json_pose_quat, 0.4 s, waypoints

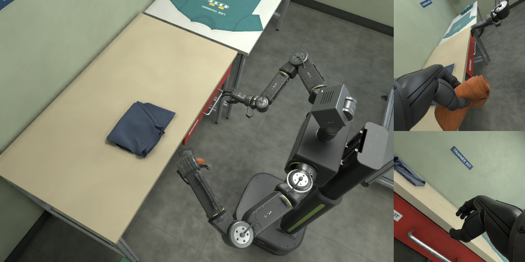R 529 -194 866, 68 -1 -73, 73 -1 68, 32, tips 13 19 104, 18 62 105, 3 64 105, -10 63 102, -23 65 92. L 495 283 1001, -5 -6 -100, -55 83 -2, 13, tips 12 -17 105, 17 -42 105, 4 -41 107, -11 -41 103, -23 -59 91. Base. Camera 271 784 2158, 20 -48 -86, -89 -46 5
{"right": {"position": [0.529, -0.194, 0.866], "rotation": [0.261, 0.661, 0.655, 0.257], "gripper": 0.032, "thumb": [0.013, 0.019, 0.104], "index": [0.018, 0.062, 0.105], "middle": [0.003, 0.064, 0.105], "ring": [-0.010, 0.063, 0.102], "little": [-0.023, 0.065, 0.092]}, "left": {"position": [0.495, 0.283, 1.001], "rotation": [0.031, 0.289, -0.957, 0.020], "gripper": 0.013, "thumb": [0.012, -0.017, 0.105], "index": [0.017, -0.042, 0.105], "middle": [0.004, -0.041, 0.107], "ring": [-0.011, -0.041, 0.103], "little": [-0.023, -0.059, 0.091]}, "base": [0.000, 0.000, 0.000]}

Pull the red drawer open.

{"right": {"position": [0.554, -0.224, 0.764], "rotation": [0.328, 0.628, 0.626, 0.325], "gripper": 0.034, "thumb": [0.012, 0.016, 0.105], "index": [0.018, 0.063, 0.106], "middle": [0.003, 0.062, 0.105], "ring": [-0.010, 0.064, 0.102]}, "left": {"gripper": 0.000, "thumb": [0.014, -0.037, 0.101], "index": [0.016, -0.032, 0.102], "middle": [0.004, -0.034, 0.103], "ring": [-0.010, -0.039, 0.102]}}
